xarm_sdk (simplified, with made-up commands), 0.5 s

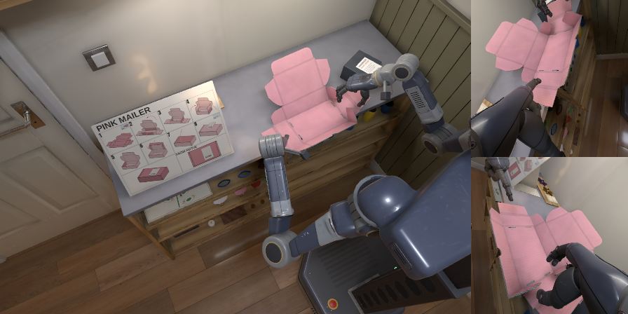R 508 -100 950, 0 0 -100, 75 67 0, 58, tips 15 13 124, 23 86 125, 6 86 125, -10 40 66, -21 39 59. L 434 249 904, -11 11 -99, -73 67 16, 96, tips 17 31 114, 27 -144 96, 5 -38 66, -9 -37 58, -21 -38 54. Base. Camera -21 584 1961, 44 -17 -88, -43 -90 -4
right.set_servo_cartesian([508.2, -100.4, 950.2, 179.9, 0.0, 131.7])
right.set_gripper_position(509)
right.move_thumb(15.2, 13.5, 124.3)
right.move_index(23.4, 86.2, 125.4)
right.move_middle(6.4, 85.8, 125.4)
right.move_ring(-10.0, 39.9, 65.8)
right.move_little(-21.0, 39.4, 59.0)
left.set_servo_cartesian([434.4, 249.2, 904.4, 171.0, 0.3, -132.5])
left.set_gripper_position(850)
left.move_thumb(17.0, 31.4, 113.8)
left.move_index(27.1, -143.7, 96.5)
left.move_middle(5.4, -37.7, 66.0)
left.move_ring(-9.5, -37.5, 58.2)
left.move_little(-21.1, -37.9, 54.4)
base.move(0.0, 0.0, 0.0)

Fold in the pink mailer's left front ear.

right.set_servo_cartesian([537.7, -16.2, 895.1, 180.5, 0.0, 123.6])
right.set_gripper_position(552)
right.move_thumb(15.3, 8.2, 124.3)
right.move_index(23.3, 85.2, 125.4)
right.move_middle(6.4, 86.8, 125.6)
right.move_ring(-9.5, 40.0, 66.5)
right.move_little(-21.4, 38.9, 59.0)
left.set_servo_cartesian([376.7, 262.1, 879.2, 165.4, -0.2, -144.2])
left.move_thumb(16.8, 31.8, 113.3)
left.move_index(27.1, -143.6, 96.6)
left.move_middle(5.4, -39.8, 63.8)
left.move_ring(-9.6, -37.4, 58.2)
left.move_little(-20.4, -38.2, 54.9)
base.move(0.1, 0.0, 0.0)
